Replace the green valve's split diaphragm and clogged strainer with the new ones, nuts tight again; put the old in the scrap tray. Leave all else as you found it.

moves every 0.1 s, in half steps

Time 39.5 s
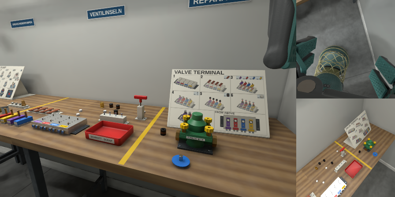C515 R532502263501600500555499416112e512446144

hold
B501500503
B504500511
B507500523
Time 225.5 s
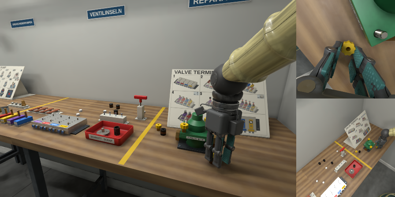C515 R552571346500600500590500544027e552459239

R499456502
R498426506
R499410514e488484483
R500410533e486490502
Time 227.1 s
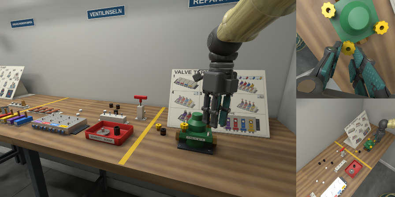C515 R552546358500600500590500544026e546456242

R500512497
R500510497
R500510500
R500510500
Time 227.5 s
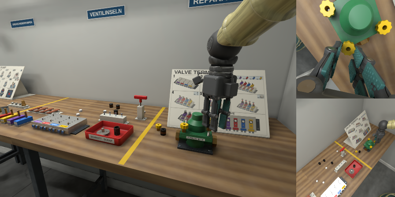C515 R552549358500600500590500544026e546456243

R500512500
R500510500
R500510500
R500510500
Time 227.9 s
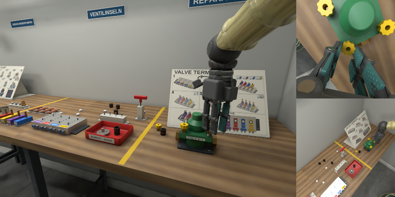C515 R552552358500600500590500544026e547457243

R498510499
hold
hold
R499502502500500500510
R500500500500500500503
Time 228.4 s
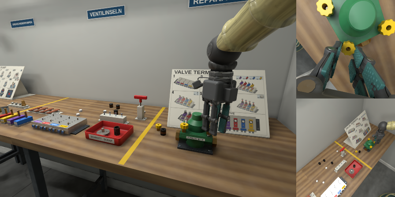C515 R552552358500600500590500544028e547457243

R500500490
R502498481
R508498489
R511498506
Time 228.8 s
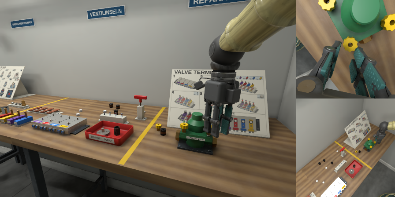C515 R553552356500600500590500544030e547457241

R497500530
R482500547
R481500536e490504527
R485500506e496498502
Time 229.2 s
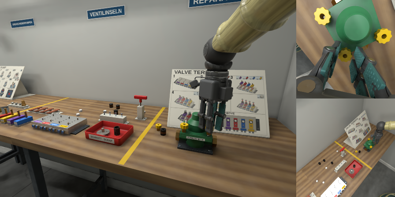C515 R550552362500600499590501544029e546458247

R502500471e506492472
R516498455e515490456
R520498467e514496471
R516498495e508504496
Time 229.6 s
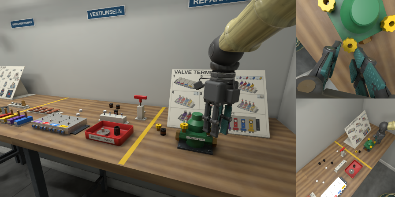C515 R553552356500600500590500544030e548457241

R497500530e495510526
R483500550
R481500536
R485500504
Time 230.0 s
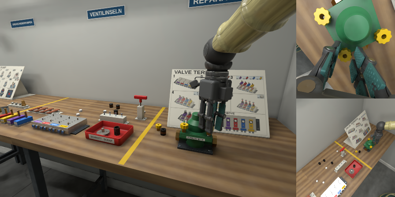C515 R550552362499600499590501544030e546458247

R500500470
R515498456
R521498468
R516498495
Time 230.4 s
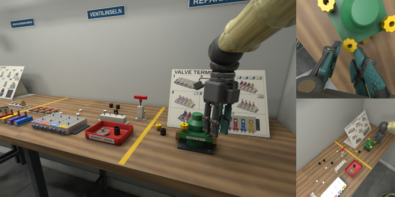C515 R553552356500600500590500544030e548457241

R498500529
R484502548
R481502536
R485500506
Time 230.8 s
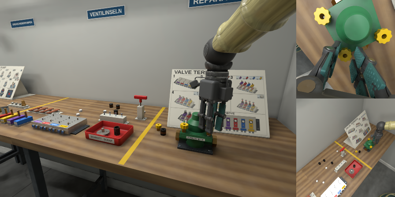C515 R550552362499600499590501544030e546458247

R500500473
R515498454e518492456
R521498466e520500467
R516498495
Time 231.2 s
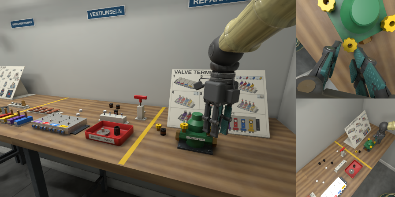C515 R553552356500600500590500544029e548457241

R497500530
R483502550
R481502536
R486500505
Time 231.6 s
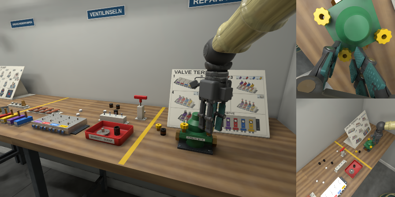C515 R550553362499600499590501544030e546458247

R500500470
R516498455
R521498468
R515498496
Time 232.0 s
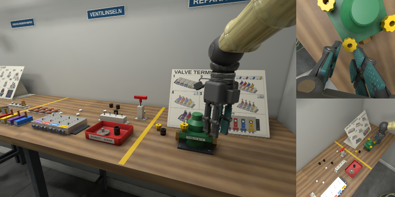C515 R553552356500600500590500544030e547457242

R498500529
R484502548e489512542
R481502536e490506527
R486502505
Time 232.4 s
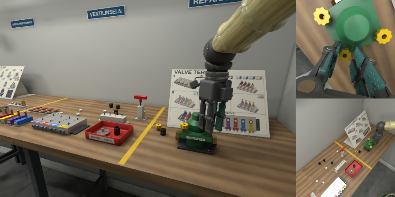C515 R550553362499600499590501544030e546458247

R500500470
R515498454
R520498470
R519498492
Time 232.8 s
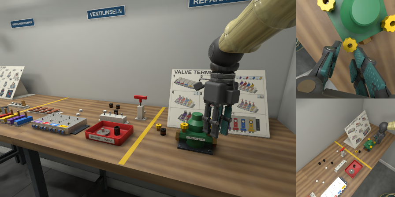C515 R553553356500600500590500544029e548457242

hold
R506500505
hold
R505500504
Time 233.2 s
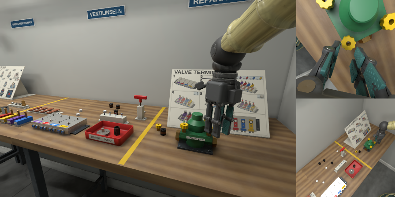C515 R554553356499600500590501545031e548458242

R502500507
R492500527
R482500547
R480500537
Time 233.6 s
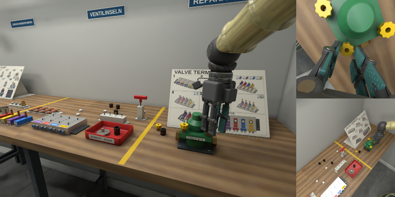C515 R551553360499600499590501545031e546458246

R485500506
R500500470
R516500455e519494454
R521500468
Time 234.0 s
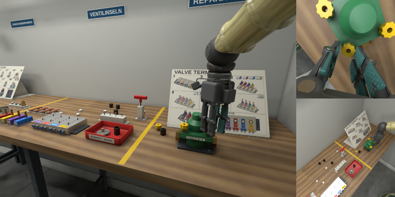C515 R552553357500600500590500544030e547457243

R516498495
R498500529
R484500548
R481500536
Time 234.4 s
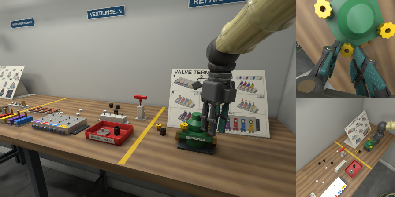C515 R551553360499600499590501544031e547458246

R485500506
R499500472
R516498455
R521498466
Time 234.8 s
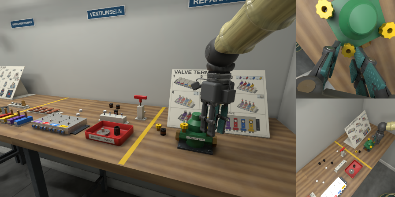C515 R552553357500600500590500544030e547457243

R516498495
R500500530
R483502550e490512543
R477502540
